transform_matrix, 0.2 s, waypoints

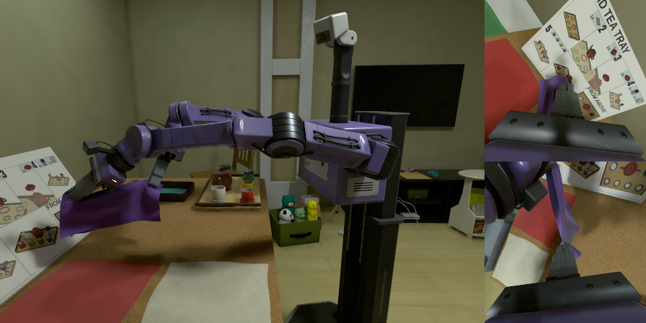R 670 134 189, 41 33 -85, 38 -91 -17, 2. L 843 215 191, 81 -1 -58, 34 -80 50, 2. Base. Camera 547 900 410, -16 -96 -22, -99 17 -1
right matrix: 0.831 0.381 0.407 0.670 0.256 -0.909 0.328 0.134 0.494 -0.168 -0.853 0.189; gripper: 0.002
left matrix: 0.473 0.344 0.811 0.843 0.605 -0.796 -0.014 0.215 0.641 0.497 -0.585 0.191; gripper: 0.002
base: 0.000 0.000 0.000

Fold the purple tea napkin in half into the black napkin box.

right matrix: 0.830 0.383 0.405 0.669 0.260 -0.908 0.328 0.134 0.493 -0.167 -0.854 0.189; gripper: 0.000
left matrix: 0.469 0.346 0.813 0.844 0.606 -0.795 -0.011 0.216 0.643 0.498 -0.582 0.190; gripper: 0.001
base: 0.000 0.000 -0.019
